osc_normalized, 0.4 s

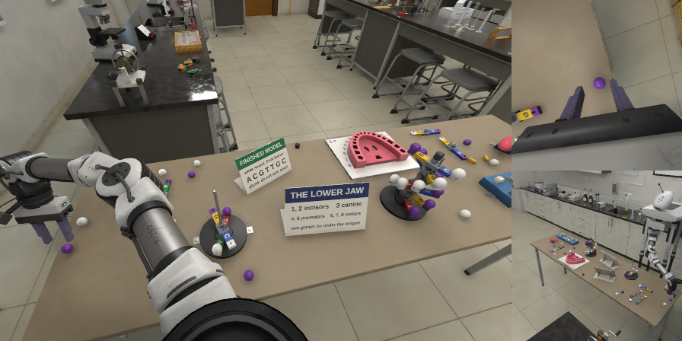R 673 467 64, -35 3 -93, 10 100 0, 48. Base. Head -13 46. Camera 249 -18 658, 68 -15 -72, -22 -98 0

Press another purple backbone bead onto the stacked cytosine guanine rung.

[-0.034, 0.019, -0.157, 0.001, -0.001, -0.015, 0.13, 0.000, 0.000, 0.000, 0.000, 0.000]
